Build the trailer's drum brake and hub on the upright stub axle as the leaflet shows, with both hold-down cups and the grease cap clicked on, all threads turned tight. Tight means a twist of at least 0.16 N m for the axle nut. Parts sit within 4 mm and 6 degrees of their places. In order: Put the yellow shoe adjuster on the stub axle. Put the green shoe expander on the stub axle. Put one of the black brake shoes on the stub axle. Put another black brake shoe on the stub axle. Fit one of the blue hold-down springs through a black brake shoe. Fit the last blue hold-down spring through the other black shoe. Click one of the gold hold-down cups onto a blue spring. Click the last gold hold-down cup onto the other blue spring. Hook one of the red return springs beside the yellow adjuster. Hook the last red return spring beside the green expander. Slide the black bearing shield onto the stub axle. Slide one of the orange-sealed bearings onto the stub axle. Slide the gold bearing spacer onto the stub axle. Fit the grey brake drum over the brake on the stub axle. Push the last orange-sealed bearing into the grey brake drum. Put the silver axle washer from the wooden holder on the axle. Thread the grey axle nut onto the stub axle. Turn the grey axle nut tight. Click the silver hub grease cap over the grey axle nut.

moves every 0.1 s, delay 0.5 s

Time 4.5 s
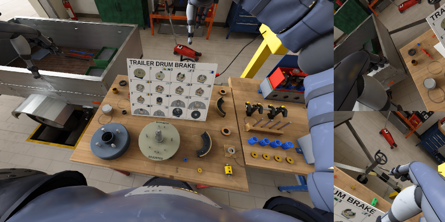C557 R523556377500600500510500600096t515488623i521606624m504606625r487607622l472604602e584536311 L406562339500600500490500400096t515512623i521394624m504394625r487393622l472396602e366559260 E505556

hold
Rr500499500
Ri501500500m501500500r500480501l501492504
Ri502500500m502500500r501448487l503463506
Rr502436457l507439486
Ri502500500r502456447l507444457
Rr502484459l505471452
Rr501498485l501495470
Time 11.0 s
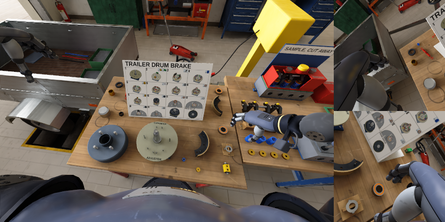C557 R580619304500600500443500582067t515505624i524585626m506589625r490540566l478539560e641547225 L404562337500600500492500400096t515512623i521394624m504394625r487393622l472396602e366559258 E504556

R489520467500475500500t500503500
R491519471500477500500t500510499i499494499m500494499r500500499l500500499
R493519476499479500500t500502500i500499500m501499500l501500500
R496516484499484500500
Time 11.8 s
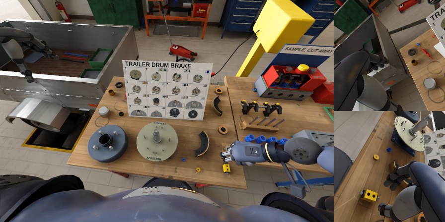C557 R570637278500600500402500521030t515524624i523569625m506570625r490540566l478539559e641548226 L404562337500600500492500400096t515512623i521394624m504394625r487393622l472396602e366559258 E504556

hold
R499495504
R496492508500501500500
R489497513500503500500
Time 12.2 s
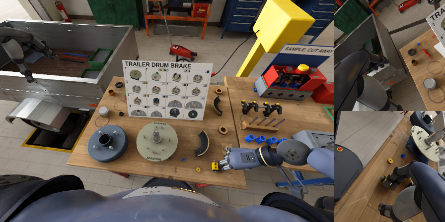C557 R569641274500600500400500507034t515522624i524571626m507571625r490540566l479539559e641552229 L404562337500600500492500400096t515512623i521394624m504394625r487393622l472396602e366559258 E504556

R482503515501503500500
R475501507501503500500
R472498495500503500500
R478501491
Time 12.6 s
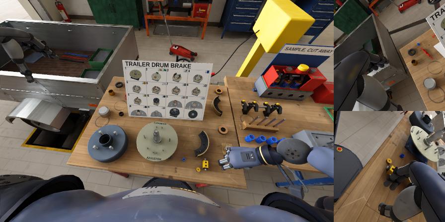C557 R568640276500600500400500507034t515522624i524571626m507571625r490540566l479539559e641552230 L404562337500600500492500400096t515512623i521394624m504394625r487393622l472396602e366559258 E504556

R487505493
R495504496
hold
hold
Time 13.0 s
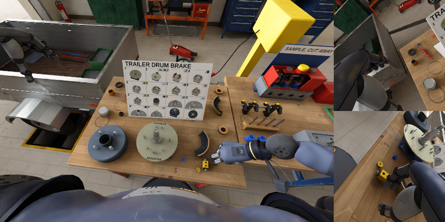C557 R559640279500600500401500511034t515522624i524571626m507571625r490540566l479539559e641557235 L404562337500600500492500400096t515512623i521394624m504394625r487393622l472396602e366559257 E504556

hold
R498497503497501500500
R495493507492501501500
R487494509487501502500e495513526
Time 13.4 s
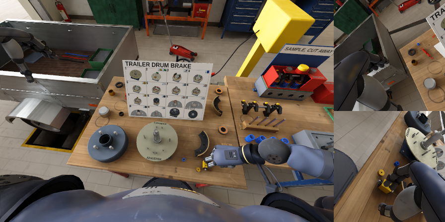C557 R555641277500600500401500512034t515522624i524571626m507571625r490540566l479539559e641561239 L404562337500600500492500400096t515512623i521394624m504394625r487393622l472396602e366559258 E504556

R479499508484502502500
R482504504486502501500
R488507499491501501500
R495505497496500501500
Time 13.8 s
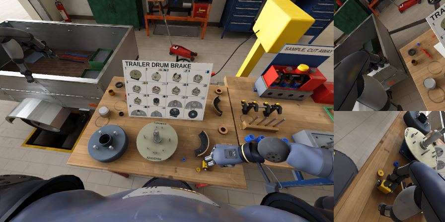C556 R554640278500600497401500513034t515522624i524571626m507571625r490540566l479539559e641562240 L404562337500600500492500400096t515512623i521394624m504394625r487393622l472396602e366559258 E504556

hold
hold
R500500501
R500501501
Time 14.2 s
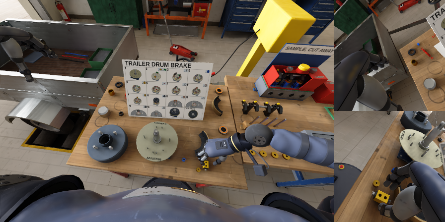C557 R547640279497597476401501515034t515522624i524571626m507571625r490540566l479539559e638568251 L404562337500600500492500400096t515512623i521394624m504394625r487393622l472396602e366559257 E504556

R500505502500501500500
R501510502500503500500
R501513501
R501514500t500504500i500495500m500496500
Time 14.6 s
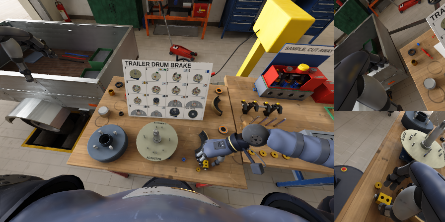C556 R546641279496597474401500515034t515522624i524571626m507571625r490540566l479539559e637570253 L404561337500600500492500400096t515512623i521394624m504394625r487393622l472396602e366559258 E504556

R500512500t500505500i500494500m500495500
R500508500i500494500m500495500
R500504500t500504500i500494500m500495500
Rt500504500i500494500m500495500
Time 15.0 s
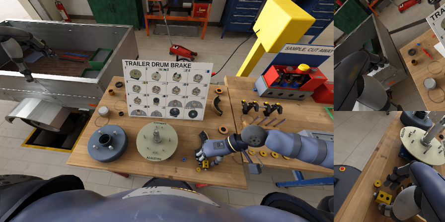C557 R546644280496597474402500518034t515522624i524571626m507571625r490540566l479539559e637570253 L404562337500600500492500400096t515512623i521394624m504394625r487393622l472396602e366559258 E504556

Ri500494500m500495500
Rt500504500m500495500
Rt500499500i500499499m500497500
Rt501508498i499495498m500497498l500500499
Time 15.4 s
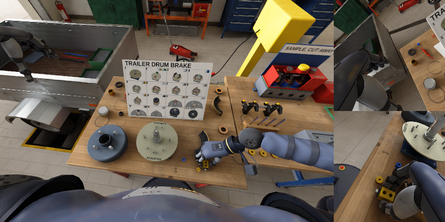C557 R546648279496597474402500518024t515527624i524565626m506566625r490540566l479539559e636572253 L404562337500600500492500400096t515512623i521394624m504394625r487393622l472396602e366559257 E504556

Rt501516495i498491497m499494497r500500497l500500497
R500496499t502523492i498488496m499492495
R499490499500499500500r500500497
R496485500500493500500m500491496r500500497l501501498
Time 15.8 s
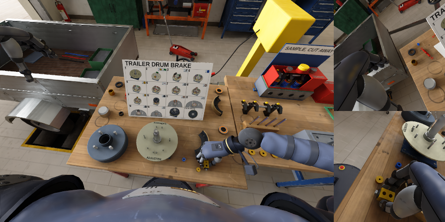C557 R546648280496597474402500518017t515529625i524560626m507562626r490540566l479539559e636573254 L404562337500600500492500400096t515512623i521394624m504394625r487393622l472396602e366559257 E504556

R490482499500486500500l501501498
R476479499500478500500r500500497l501501498
R463477498499472500500r500500497l500500498e473516554
R455478498499470500500e461516565
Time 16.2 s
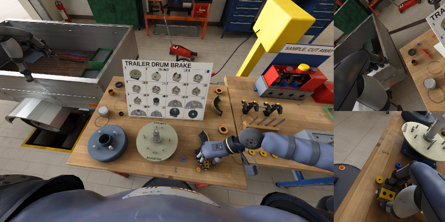C557 R546647279496597474402500517015t515530624i524560626m506561625r490540563l479539557e636572253 L404562337500600500492500400096t515512623i521394624m504394625r487393622l472396602e366559257 E504556

R452481499500469500500r500501497l500500498
R451483499500469500500
R452485501500469500500
R454489504500469500500t503520493r499501499l500501499
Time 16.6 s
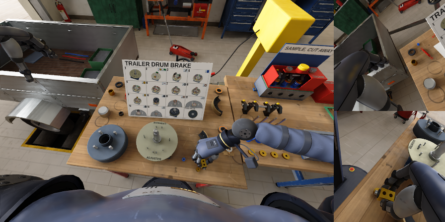C556 R539639279502597474400500492015t515531624i524559626m507561625r490540560l479540555e633574261 L404561337500600500492500400096t515512623i521394624m504394625r487393622l472396602e365559258 E504556

R455492508500469501500
R456495512500469501500
R458498515500469500500i497488496r500502499l500501499
R464502516500470500500
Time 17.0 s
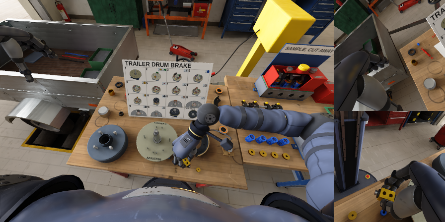C557 R519631279514596478415500447015t515531624i524559626m507561625r490540557l479540552e612581289 L404562337500600500492500400096t515512623i521394624m504394625r487393622l472396602e366559257 E504556

R471504514500473501500e442492508
R482505509500479501500
R492505504501486501500
R498504501501493500500
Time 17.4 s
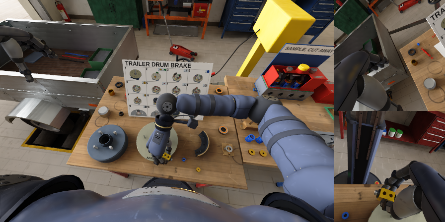C557 R500628284523596487449500414015t515531624i524559626m507561625r490541557l478541552e581583307 L404562337500600500492500400096t515512623i521394624m504394625r487393622l472396602e366559257 E504556

hold
hold
hold
R500500501500504499500
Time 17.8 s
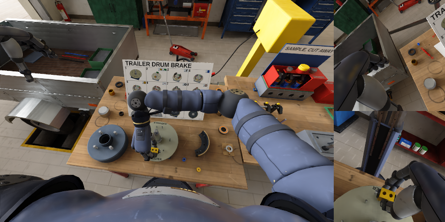C557 R489630289526596495483499401015t515531624i523560626m507561625r490543556l478542551e556580311 L404562337500600500492500400096t515512623i521394624m504394625r487393622l472396602e366558257 E504556

R501501501499507498500
R501503500499505498500
R500505499
R500506499
R500507500
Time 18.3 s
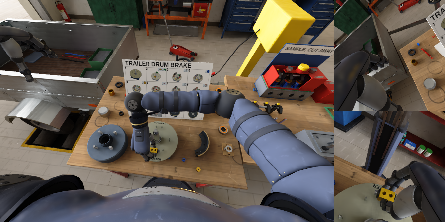C557 R489631290526596497487500401015t515531624i523560626m507561625r490543556l478542551e553580311 L404562337500600500492500400096t515512623i521394624m504394625r487393622l472396602e366559257 E504556

R500507500
R500507500
hold
hold
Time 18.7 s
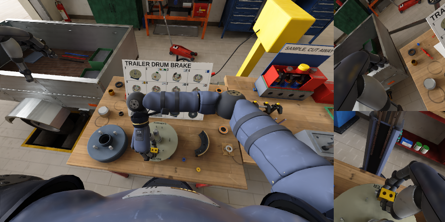C557 R489632290528596494481500402015t515531624i523560626m507561625r490543556l478542551e554581311 L404562337500600500492500400096t515512623i521394624m504394625r487393622l472396602e366559257 E504556

hold
Rt502511497i499494498m499495498
Rt499500500i500499500m500499500
Rt500498500i500502500m500502500
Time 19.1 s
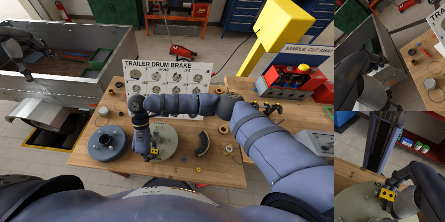C557 R489635290528596494481500402015t515531624i523560626m507561625r490543556l478542551e554583310 L404562337500600500492500400096t515512623i521394624m504394625r487393622l472396602e366559257 E504556

Rt500498500i500503500m500503500
Rt500497500i500504500m500504500
Rt500496500i500508500m500505500r500499502l500499501
Ri500506499r500497503l501498505
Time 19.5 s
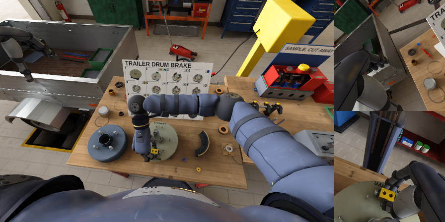C557 R489636290528596494481500402015t515531624i523560626m507561625r490543556l478542551e554583310 L404562337500600500492500400096t515512623i521394624m504394625r487393622l472396602e366559257 E504556

Rt500499500r500498506l500498503
Rr500499504l501498506
hold
Rr500501504l501499504
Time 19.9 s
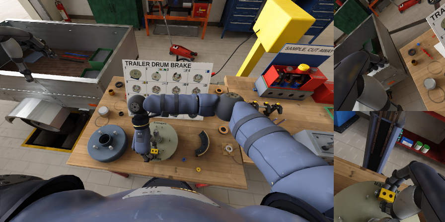C557 R489635290528596494481500402021t515528624i523563626m507564625r490543556l478542551e554583310 L404562337500600500492500400096t515512623i521394624m504394625r487393622l472396602e366559257 E504556

hold
R501497500l500500502
R501493500r500500502
R502488499500502501500
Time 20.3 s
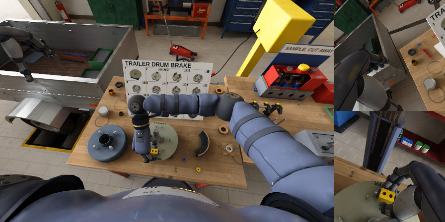C557 R489635290528596494481500402028t514525624i523569625m507568625r490540561l478540555e554583310 L404562337500600500492500400096t515512623i521394624m504394625r487393622l472396602e366559257 E504556

R504483498501507502500r500499501
R514481497501514503500
R530482495502522505500e559495498
R541483499502527506500e575493491
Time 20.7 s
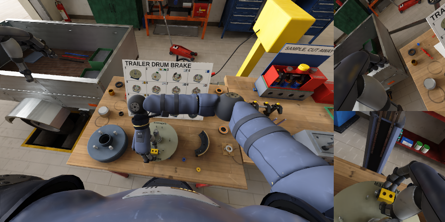C557 R489635290528596494481500402028t515525624i523569625m507568625r490541565l479539559e554582310 L404562337500600500492500400096t515512623i521394624m504394625r487393622l472396602e366559257 E504556

R546484508503527506500
R544485518503525504500
R540487526503523503500
R536488532503521503500
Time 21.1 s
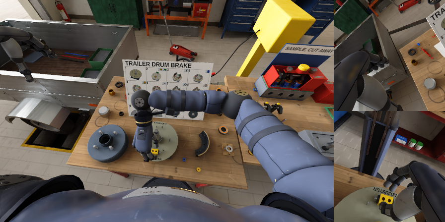C557 R492628289525597492470500405028t515525624i523569625m507568625r490540566l478539560e562581311 L404562337500600500492500400096t515512623i521394624m504394625r487393622l472396602e366559257 E504556

R534489535503519503500
R534490536503518502500
R534490536503517501500
R534490536503516501500e523488482
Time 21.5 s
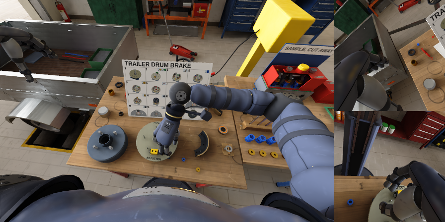C557 R509621292513599490435500424028t515525624i523569625m507568625r490540566l478539560e593577304 L404562337500600500492500400096t515512623i521394624m504394625r487393622l472396602e365559258 E504556

R533490536503516501500e521487483
R532490535504517501500
R530491533504517501500
R524493527504516501500
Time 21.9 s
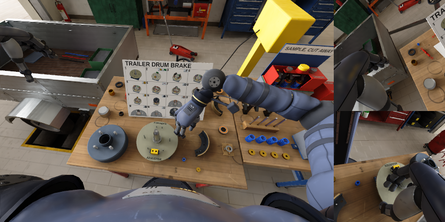C557 R525617307505599491415500447028t515525624i523569625m507568625r490540566l478539560e612573293 L404562337500600500492500400096t515512623i521394624m504394625r487393622l472396602e366559258 E504556

R515495517503513500500
R508497508502508500500
R502499502501504500500
hold
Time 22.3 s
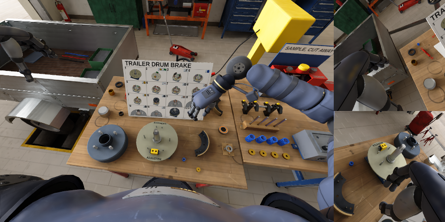C557 R540612323502600495405500470028t515525624i523569625m507568625r490540566l478539560e622568285 L404561337500600500492500400096t515512623i521394624m504394625r487393622l472396602e366559257 E504556

hold
hold
R500497500e500496500 L500497500e500497500
R500491500e500489500 L500491500e500491500
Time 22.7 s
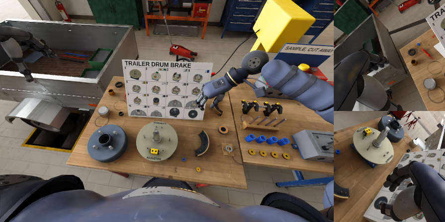C557 R547609331500600500401500489028t515525624i523569625m507568625r490540566l478539560e625566281 L404561337500600500492500400096t515512623i521394624m504394625r487393622l472396602e365559258 E504556

R500484500e500483500 L500484500e500485500
R500482500e500482500 L500482499e500483500
R500486500e500485500 L500486499e500486500
R500494500 L501494500e500494500
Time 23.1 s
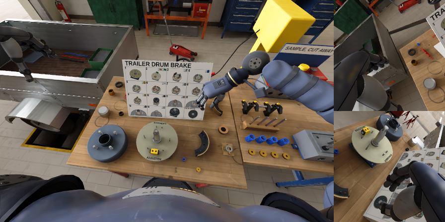C557 R547610331500600500400500490028t515525624i523569625m507568625r490540566l478539560e625566280 L404561337500600500492500400096t515512623i521394624m504394625r487393622l472396602e366559257 E504556

hold
R500500500
hold
hold
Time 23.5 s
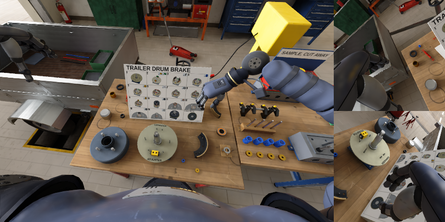C556 R547610331500600500400500490028t515525624i523569625m507568625r490540566l478539560e626567281 L404561337500600500492500400096t515512623i521394624m504394625r487393622l472396602e366559258 E504556

B501500500
B509500500
B522500500
B530500500
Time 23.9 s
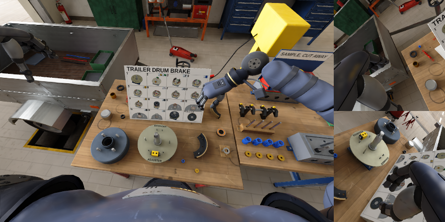C557 R547610331500600500400500490028t515525624i523569625m507568625r490540566l478539560e625566280 L404562337500600500492500400096t515512623i521394624m504394625r487393622l472396602e366559257 E504556

B526500501
B513500501
hold
hold
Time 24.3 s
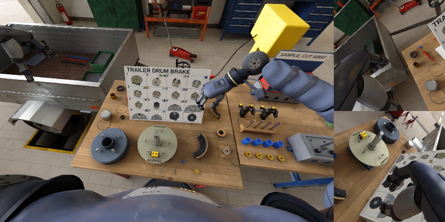C556 R547609332500600500400500490028t515525624i523569625m507568625r490540566l478539560e626566281 L404561337500600501492501400096t515512623i521394624m504394625r487393622l472396602e366559258 E504556

hold
hold
hold
hold
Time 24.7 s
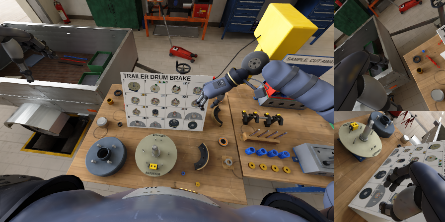C557 R547611330500600498400500490028t515525624i523569625m507568625r490540566l478539560e625566276 L404563336500600499492499400096t515512623i521394624m504394625r487393622l472396602e365559253 E504556

hold
hold
hold
R500492502501501500500t500497500i500502500m500504500
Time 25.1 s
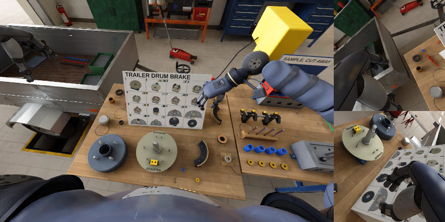C556 R547609332500600500400500490028t515525624i523569625m507568625r490540566l478539560e626566282 L404561337500600501492501400096t515512623i521394624m504394625r487393622l472396602e366559259 E504556

R501484509502502500500
R501475519503502500500
R501469527504503500500
R500469535505504501500
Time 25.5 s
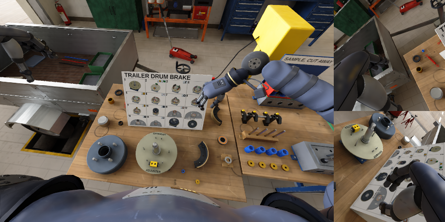C556 R547610331500600500400500490028t515525624i523569625m507568625r490540566l478539560e626566281 L404562337500600500492500400096t515512623i521394624m504394625r487393622l472396602e366559258 E504556

R501471541506504500500
R502475545506504500500e484488520
R503477547506505500500e482487521
R503480547506505500500e480489521
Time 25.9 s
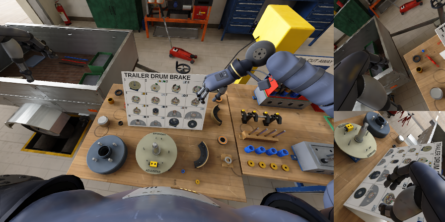C557 R548601337500600503400500493034t514522624i523571625m507572625r490540566l478539560e625564282 L404562337500600500492500400096t515512623i521394624m504394625r487393622l472396602e366559257 E504556

R503483548506505500500e478488521
R503487549507505500500
R503492547507505499500
R503504537506504499500
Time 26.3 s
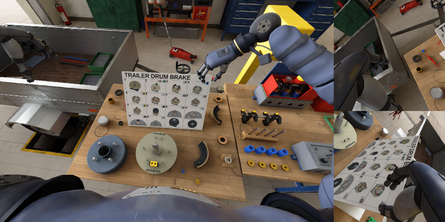C557 R548589355500599511400500500034t514522624i523571625m507572625r490540566l478539560e619559291 L404562337500600500492500400096t515512623i521394624m504394625r487393622l472396602e366559257 E504556

R502516524505503500500
R501526511504502500500
R501530503
R501533499
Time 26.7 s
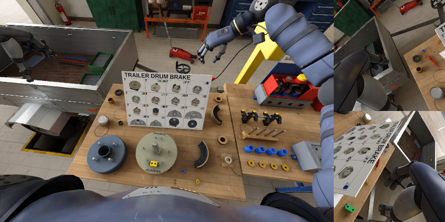C556 R550582377501598520400500507034t514522624i523571625m507572625r490540566l478539560e609554300 L404562337500600500492500400096t515512623i521394624m504394625r487393622l472396602e366559258 E504556

R500533499e502514497
R500533500e502512496
R500533500
R500533500
